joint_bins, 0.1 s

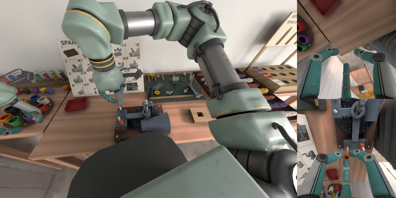R joints 113 16 -86 112 -107 114 105, 383 -15 143, 6 -3 -100, -69 72 -6, 12, tips 0 -14 146, 13 7 146, -12 7 146. L joints 123 55 -100 118 -106 119 -83, 395 268 148, 1 0 -100, -27 -96 -1, 45, tips 0 30 146, 27 -15 147, -26 -16 146. Torso joints 193. Base. Head -22 47. Camera 98 -28 429, 63 -26 -73, -37 -93 0

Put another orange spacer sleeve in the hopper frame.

126 128 127 129 127 127 129 0 128 128 128 128 128 128 128 128 128 128 128 128 128 128 128 128 81 128 128 128 128 128 128 128 128 128 128 128 128 128 128 128
